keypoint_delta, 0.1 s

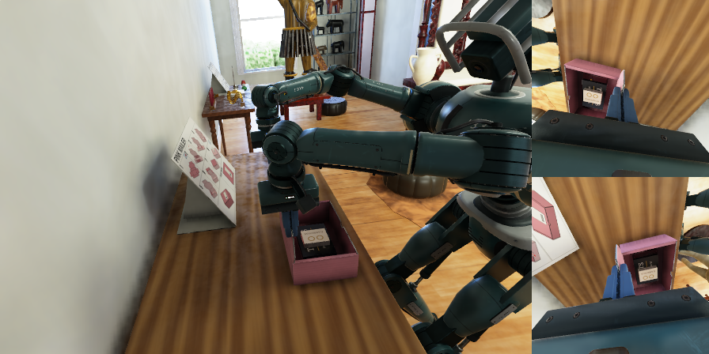R -9 401 809, 4 99 -11, 99 -3 10, 2. L 20 401 510, 2 99 11, -99 3 -10, 2. Base. Camera 1379, -4 47 88, 100 8 0

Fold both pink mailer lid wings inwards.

R505499500501500502492501499 L504500500503500500494500501 B500500500
